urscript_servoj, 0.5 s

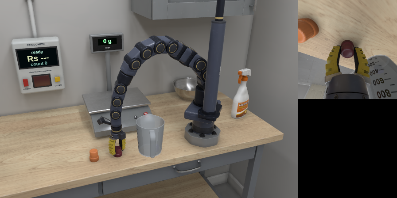R joints -38 19 -9 25 24 8 52, 289 290 33, 0 -1 -100, -34 -94 1, 32. Camera -245 1134 721, 38 -82 -42, -91 -42 1
servoj([-0.6625, 0.3309, -0.1652, 0.4300, 0.4116, 0.1483, 0.9154])
rq_move(164)

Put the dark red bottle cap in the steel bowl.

rq_move(238)
